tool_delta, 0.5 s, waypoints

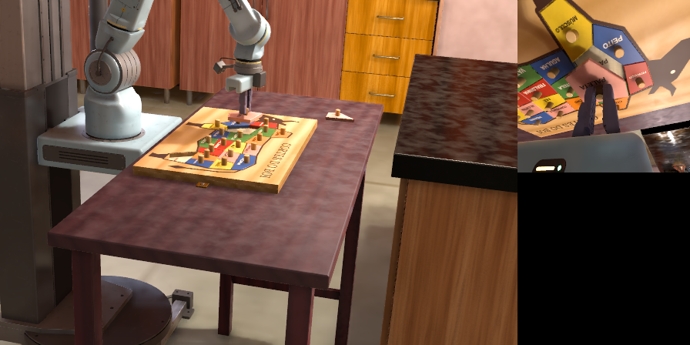R -6 500 1814, 0 100 0, 44 0 90, 11. Base. Camera 575, 2 35 94, 100 -5 0

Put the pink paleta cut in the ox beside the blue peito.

R504503520500500499497
